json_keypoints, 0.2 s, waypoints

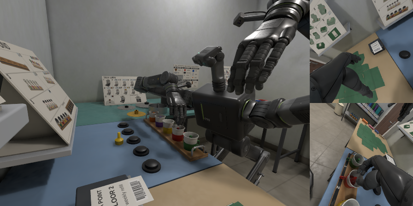R 402 -10 105, 3 7 -100, 34 94 8, 13, tips 14 33 125, 24 61 125, 6 61 125, -10 40 65, -21 39 59. L 516 301 303, 0 -1 -100, -100 0 0, 96, tips 15 12 123, 21 -106 124, 4 -106 125, -13 -107 122, -28 -104 102. Base. Camera 861 443 327, -56 -80 -21, -82 57 3
{"right": {"points": [398.8, -19.2, 224.1, 396.6, -26.0, 103.2, 407.9, 5.0, 105.8], "thumb": [14.4, 32.6, 124.6], "index": [23.6, 60.5, 125.5], "middle": [6.3, 60.9, 125.4], "ring": [-9.9, 40.2, 64.7], "little": [-21.1, 39.1, 58.6]}, "left": {"points": [516.0, 301.5, 423.0, 458.2, 300.8, 302.9, 574.2, 300.8, 303.1], "thumb": [15.0, 12.0, 123.1], "index": [21.1, -105.7, 124.2], "middle": [4.0, -106.2, 125.3], "ring": [-12.5, -106.9, 121.5], "little": [-28.1, -104.4, 102.2]}, "base": [0.0, 0.0, 0.000]}

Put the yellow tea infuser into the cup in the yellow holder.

{"right": {"points": [398.5, -19.8, 225.1, 396.4, -26.3, 104.2, 407.6, 4.4, 106.8], "thumb": [14.6, 32.7, 124.6], "index": [23.5, 60.7, 125.5], "middle": [6.3, 61.1, 125.0], "ring": [-9.9, 40.2, 66.1], "little": [-20.8, 39.0, 59.3]}, "left": {"points": [515.7, 301.2, 423.4, 457.9, 300.5, 303.3, 573.9, 300.4, 303.6]}}
